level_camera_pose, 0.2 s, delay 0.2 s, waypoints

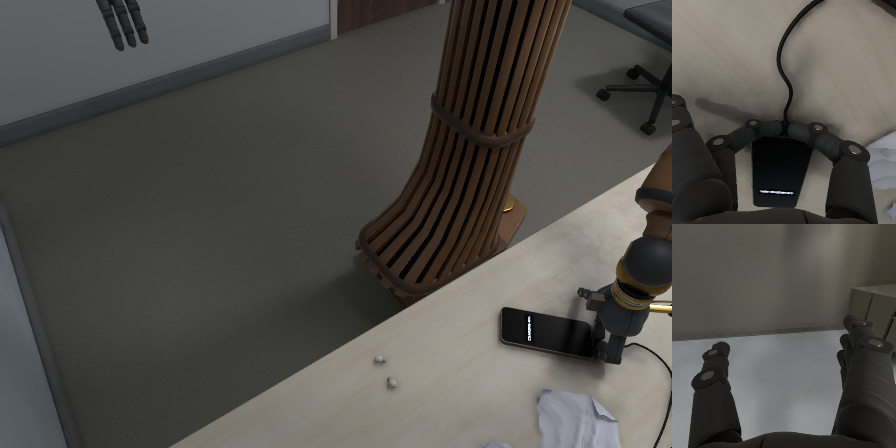R -413 484 957, 0 100 0, 54 0 -84, 126, tips 0 -75 145, 23 74 147, 0 74 147, -23 74 147. L 474 842 478, 4 100 -1, -20 0 -98, 5, tips 0 13 129, 23 -103 129, 0 -10 132, -23 -101 130. Camera 849, 0 74 67, 100 0 0
R397621489500600500554500416126t500500500i500500500m500500500r500500500 L619711369504600499480500402005t500500500i500500500m500500500r500500500

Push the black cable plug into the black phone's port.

L619709369504600500480500402028t500513501i500500499m500484500r500499500
